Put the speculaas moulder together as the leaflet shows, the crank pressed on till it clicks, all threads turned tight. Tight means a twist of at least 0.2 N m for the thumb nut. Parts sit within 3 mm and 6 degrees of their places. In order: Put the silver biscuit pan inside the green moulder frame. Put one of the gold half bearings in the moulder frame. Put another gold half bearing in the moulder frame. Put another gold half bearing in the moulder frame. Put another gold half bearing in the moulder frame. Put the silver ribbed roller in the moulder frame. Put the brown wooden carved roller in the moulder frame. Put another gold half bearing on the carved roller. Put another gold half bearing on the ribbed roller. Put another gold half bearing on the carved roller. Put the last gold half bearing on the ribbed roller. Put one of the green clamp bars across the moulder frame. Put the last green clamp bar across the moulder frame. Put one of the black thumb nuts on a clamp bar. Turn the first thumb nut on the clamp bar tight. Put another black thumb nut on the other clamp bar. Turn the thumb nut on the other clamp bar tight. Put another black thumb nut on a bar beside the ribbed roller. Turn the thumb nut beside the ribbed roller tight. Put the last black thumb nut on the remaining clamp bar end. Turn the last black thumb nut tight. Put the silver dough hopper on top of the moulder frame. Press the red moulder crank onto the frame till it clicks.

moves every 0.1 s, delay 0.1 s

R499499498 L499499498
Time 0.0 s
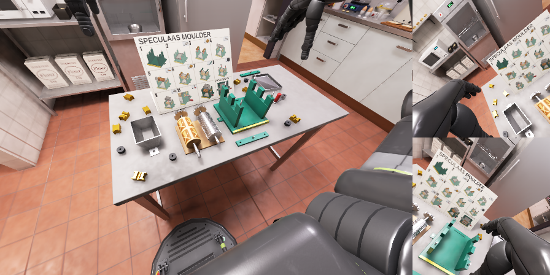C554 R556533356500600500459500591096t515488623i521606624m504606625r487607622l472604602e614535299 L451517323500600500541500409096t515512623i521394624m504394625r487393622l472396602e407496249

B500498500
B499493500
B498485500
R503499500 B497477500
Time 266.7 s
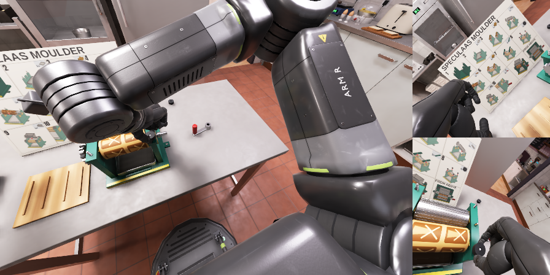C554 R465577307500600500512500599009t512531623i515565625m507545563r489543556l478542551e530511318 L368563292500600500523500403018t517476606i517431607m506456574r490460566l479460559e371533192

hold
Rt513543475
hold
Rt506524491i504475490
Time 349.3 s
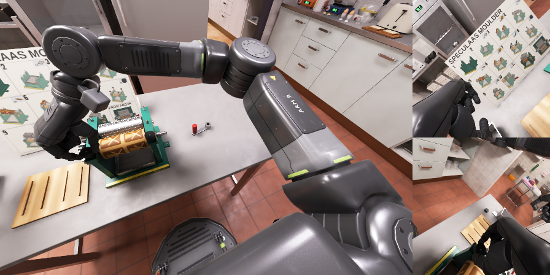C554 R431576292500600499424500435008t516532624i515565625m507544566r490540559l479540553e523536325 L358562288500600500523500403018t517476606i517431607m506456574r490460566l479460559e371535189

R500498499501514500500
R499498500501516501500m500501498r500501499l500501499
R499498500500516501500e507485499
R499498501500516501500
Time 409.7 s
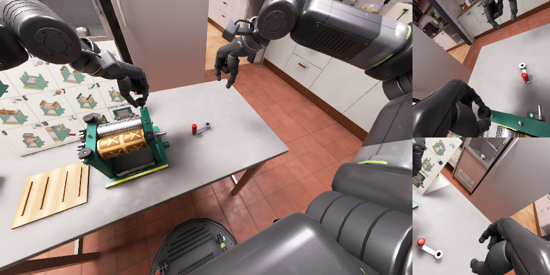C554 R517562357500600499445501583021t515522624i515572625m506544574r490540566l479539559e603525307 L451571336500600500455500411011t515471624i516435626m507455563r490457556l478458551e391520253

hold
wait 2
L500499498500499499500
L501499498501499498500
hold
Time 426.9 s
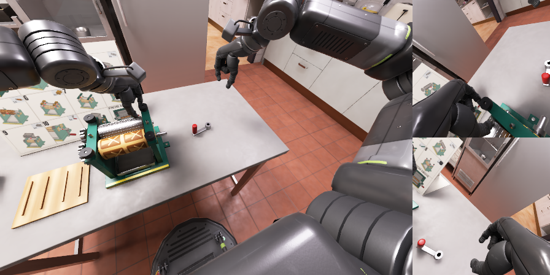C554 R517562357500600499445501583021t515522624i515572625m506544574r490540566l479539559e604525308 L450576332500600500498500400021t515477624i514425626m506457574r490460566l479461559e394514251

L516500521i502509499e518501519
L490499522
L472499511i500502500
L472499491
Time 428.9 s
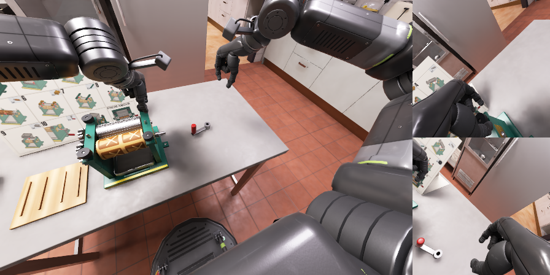C554 R517562357500600499445500583021t515522624i515572625m506544574r490540566l479539559e602525307 L451576338501600500526499403023t520481624i515429626m506457574r490460566l479461559e403510258

L493499473500487500500e501487491
L519499482500488500500t498496500
L531499500500488501500
L520499517500488501500t500500501
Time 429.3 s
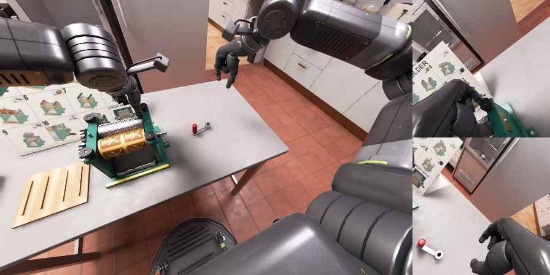C554 R517562357500600500445501583021t515522624i515572625m506544574r490540566l479539559e604525308 L452576332500600500543500410021t515477624i514426626m506457574r490460566l479461559e404507256

L500499524500488500500
L478499512500488500500e502502503
L468499493500488499500e491497492
L474498487501492500500t499498499e489496490
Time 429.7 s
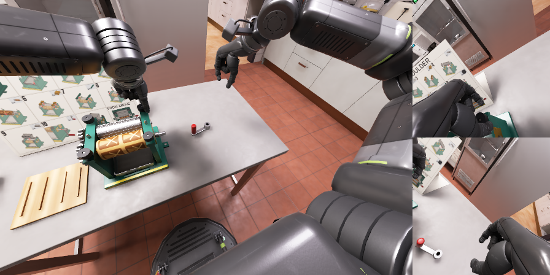C554 R517562357500600499445501583021t515522624i515572625m506544574r490540566l479539559e602525307 L450576338501600499558499418023t519481625i515429626m506457574r490460566l479461559e411508262

Lt493493498
L496499499t497492498
Lt499496499
Lt501500500
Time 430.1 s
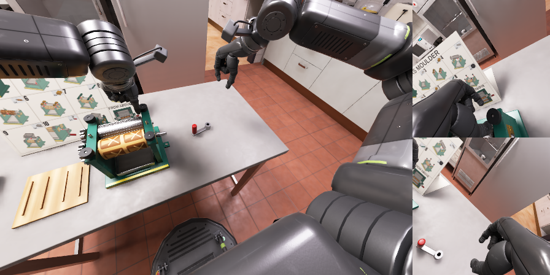C554 R517563357500600499445501583021t515522624i515572625m506544574r490540566l479539559e603525308 L445577336501600500562500422019t514477624i515429626m506457574r490460566l479461559e408507259

L500499498500500500500
L501499497500499500500
L508499488500495500500t502500501
L518499480500491500500
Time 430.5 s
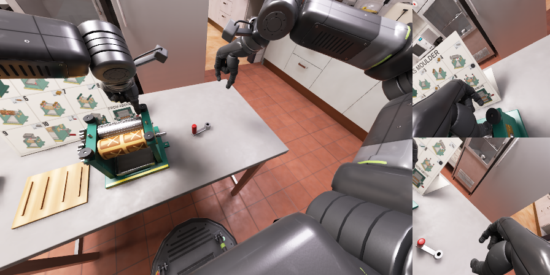C554 R517562357500600499445501583021t515522624i515572625m506544574r490540566l479539559e603525308 L446577335500600500563500422019t514477624i515429626m506457574r490460566l479461559e408507259

L527499490500489500500
L528498509500488500500
L511499522500487500500i500501500e528506519
L490500523500488499500i501507499e516507513
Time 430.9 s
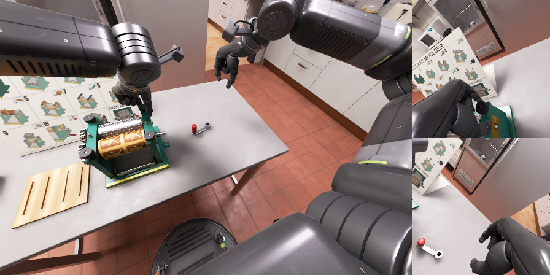C554 R517562357500600500445500583021t515522624i515572625m506544574r490540566l479539559e603525308 L455576335500600500574500433021t515477625i514424626m506457574r490460566l479461559e416506264

L474499504500488500500
L473498484500488500500i500501500
L489498482501492500500t498499499
L506499492t491495499
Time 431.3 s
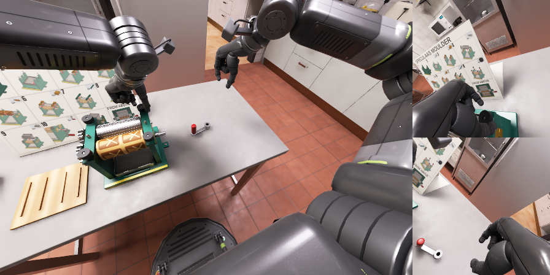C554 R517562357500600499445501583021t515522624i515572625m506544574r490540566l479539559e602525307 L448576335501600500584499446026t523484626i515429625m506457574r490460566l479461559e417506264

L512499500t493493499
L508500501t497496499
Lt501499500
Lt502501500
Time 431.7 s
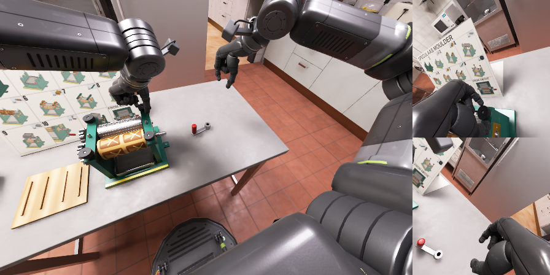C554 R517562357500600499445501583021t515522624i515572625m506544574r490540566l479539559e603525307 L451576335501600501585500447018t513476624i515429626m506457574r490460566l479461559e419506265

L499498498500500500500
Lt501496500i500506500
L499497500499499500500
Li500506500
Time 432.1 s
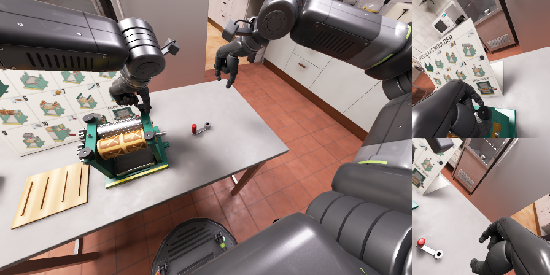C554 R517562357500600499445501583021t515522624i515572625m506544574r490540566l479539559e603525307 L451576335501600500585500447016t515475624i515431626m506457574r490460566l479461559e419506266

L500498500t500501500i500506500
Li500506500
Lt501493499i501508498
Lt503472491i504525489m500499498r500500498l500500498
Lt505456479i508539477m501500497r500500497
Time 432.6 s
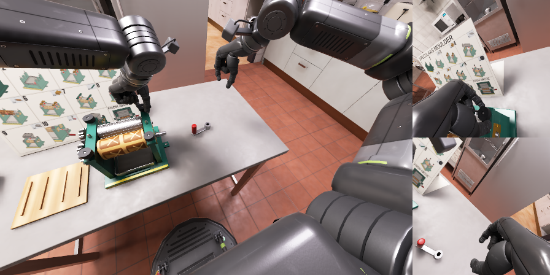C554 R517562357500600499445501583021t515522624i515572625m506544574r490540566l479539559e603525307 L451576335500600499586499448013t515475624i515437626m506457574r490460566l479461559e420506266

Lt507451473i510544471m500500497r500500497l501500497
Lm500500497r500500497
L499498499i510545471m500500497r500500497l501499498
Lt508454475m500500497r500500497l500500498
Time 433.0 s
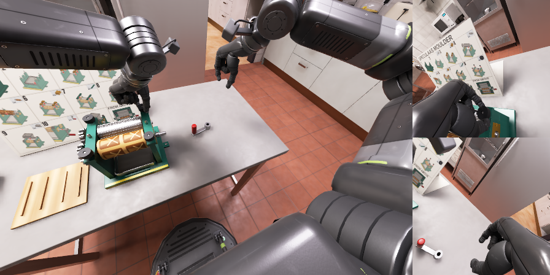C554 R517562357500600499445501583021t515522624i515572625m506544574r490540566l479539559e603525307 L451576335501600499585499448009t514471624i516437625m506456571r490460562l479461556e420506266

Lt508455475m500500497r500500497l500500498
hold
Lm500500497r500499498l500499498
L498498499500501500500
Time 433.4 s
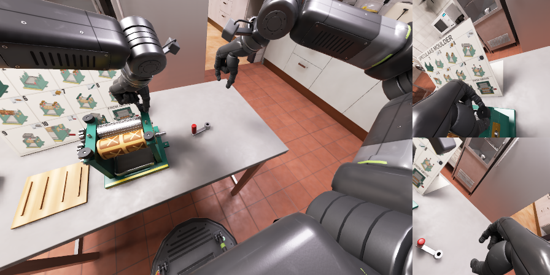C554 R517562357500600499445500583021t515522624i515572625m506544574r490540566l479539559e603525308 L451576335500600499585499448009t514470624i516436625m506456567r491460559l479460554e420506266

L498498499500511500500m500500497r499499498l500499498
L498498500500524500500e481498489
L498498500501531500500
L498498500501533500500m500499499r500498499l500499499
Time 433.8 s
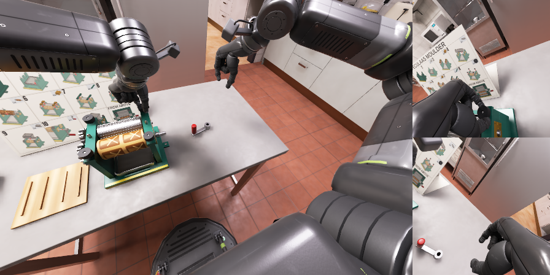C554 R517562357500600499445500583021t515522624i515572625m506544574r490540566l479539559e603525308 L451576335500600499573499431009t516470624i515436625m506456563r490459557l478459552e416506264

L498498500501533500500
L499498501500534500500e472507485
L499498500500534500500
L499498500501532499500
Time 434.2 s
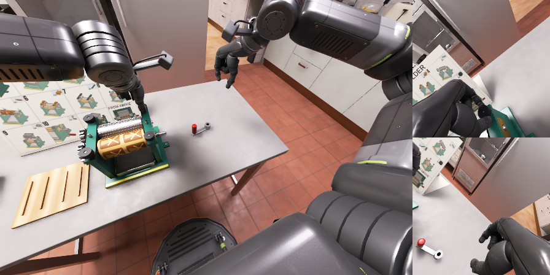C554 R517562357500600499445501583021t515522624i515572625m506544574r490540566l479539559e603525308 L451576335499600499535499406009t519470624i515436625m506455563r490457556l478458551e406508259

L499498500501526499500
L500498500501518499500t500456475i511547470
L500498500500513500500
L500498500500512500500
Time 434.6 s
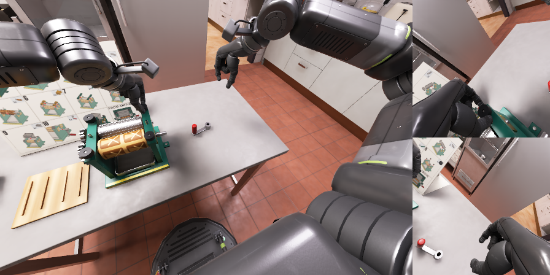C554 R517562357500600499445501583021t515522624i515572625m506544574r490540566l479539559e603525308 L451576335499600500504500400009t521470624i515436625m506455563r490457556l478458551e398512255

L500498500500511499500
L500498500501512499500t498456476e494505497
L500498500501519499500
L500497500500526500500
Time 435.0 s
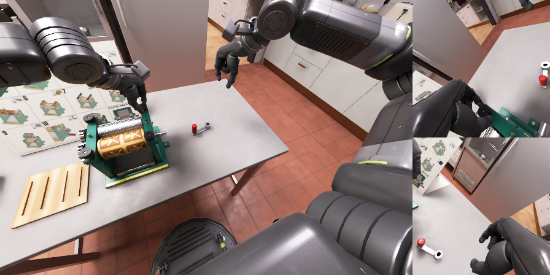C554 R517562357500600499445501583021t515522624i515572625m506544574r490540566l479539559e603525308 L451576335499600500488500401009t520469624i515436625m506455563r490457556l478458551e395515254

L500498500500524500500
L500498500501518499500t498457476i511548469
L500497500501513499500
L500498500500512500500
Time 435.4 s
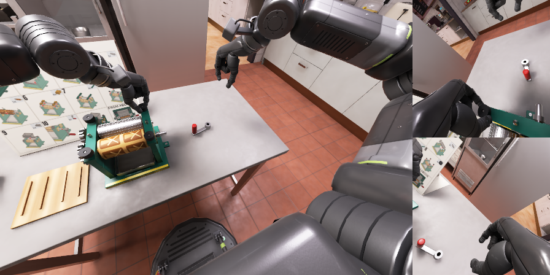C554 R517562357500600499445501583021t515522624i515572625m506544574r490540566l479539559e603525308 L451576335500600500460500408009t520469623i515435625m506455563r490457556l478458551e391521253

L500498500500512500500
L500497500500512499500t497457476i510549468
L500497499500519499500e498513504
L500498499500526500500
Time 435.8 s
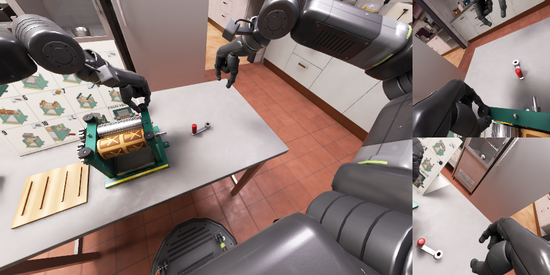C554 R517562357500600499445500583021t515522624i515572625m506544574r490540566l479539559e603525307 L451576335500600499445499416009t518469623i515435625m506455563r490457556l478458551e390525253

L500497500501524500500
L500497500501518499500t499458477
L500497500500513499500
L500498500500512500500
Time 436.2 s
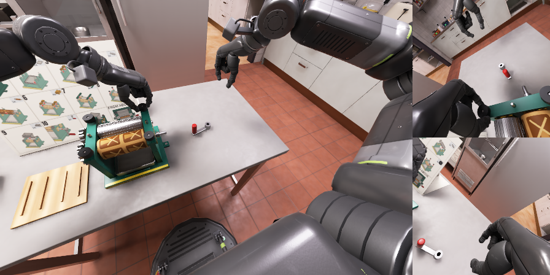C554 R517562357500600499445501583021t515522624i515572625m506544574r490540566l479539559e603525307 L451576335500600500424500435009t516468623i515435625m506455563r490457556l478458551e390531255

L500497500500512500500
L500497499500512500500
L499497499500511500500
L500497500501511500500
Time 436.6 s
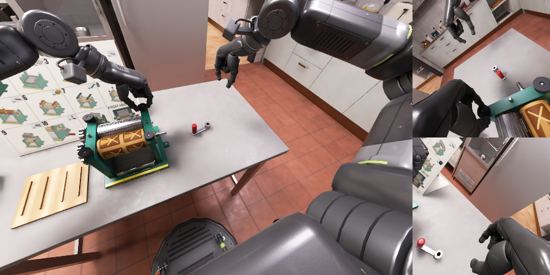C554 R517562357500600499445501583021t515522624i515572625m506544574r490540566l479539559e603525307 L451576335500600500415500448009t516468623i515434625m506455563r490457556l478458551e391534258

L500497500501512500500e506504507
L500497499500512500500
L500497499500512500500
L500497500500512500500
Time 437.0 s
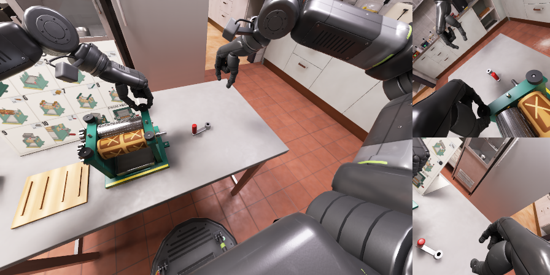C554 R517562357500600499445500583021t515522624i515572625m506544574r490540566l479539559e603525307 L451576335499600500408499461008t516468623i515434625m506455563r490457556l478458551e392536260

L500497499500519500500t499460478i510551467
L500497499500527500500e519505517
L500497499500525500500
L500497499500518500500
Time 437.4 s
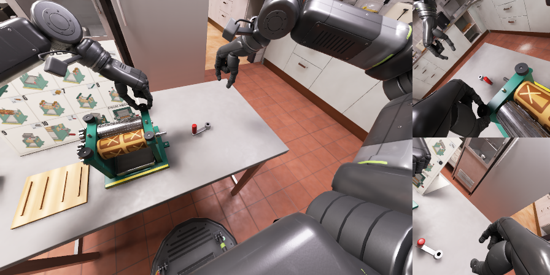C554 R517562357500600499445501583021t515522624i515572625m506544574r490540566l479539559e603525307 L451576335500600500401500488008t516468623i515434625m506455563r490457556l478458551e397538264

L500497498500513500500
L500497498500512500500
L500499498500498500500
hold
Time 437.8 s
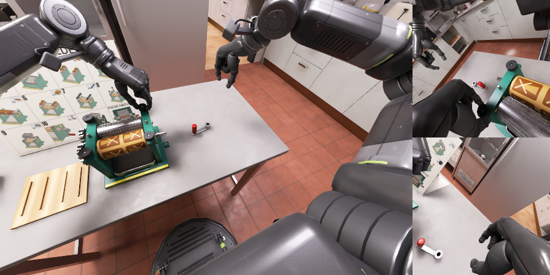C554 R517562357500600499445501583021t515522624i515572625m506544574r490540566l479539559e603525307 L451576335500600500400500505008t516468623i515434625m506455563r490457556l478458551e401539268

hold
hold
hold
L500498499500502500500
L500498499500506500500
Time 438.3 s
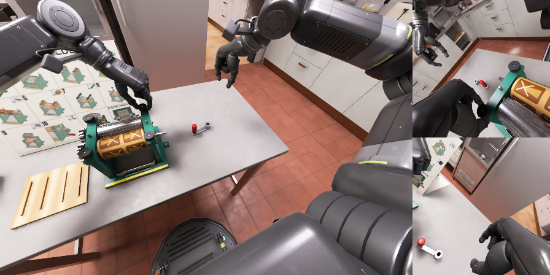C554 R517562357500600499445501583021t515522624i515572625m506544574r490540566l479539559e603525307 L451576335500600500400500498008t514467623i515433625m506455563r490457556l478458551e400540267

L500498499500511500500
L500498499500515500500
L500498498500515500500
L500498498500511500500
